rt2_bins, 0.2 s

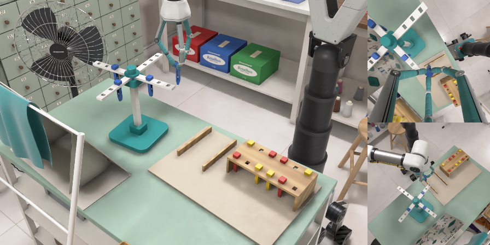R 539 -211 315, 0 1 -100, -56 83 0, 14, tips 0 -12 198, 13 7 199, -13 6 200. Base. Camera 1234 598 907, -52 -60 -61, -74 67 -2

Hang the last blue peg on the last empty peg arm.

0 132 83 139 129 127 103 254 128 128 128 128 128 128 128 128 128 128 128 128
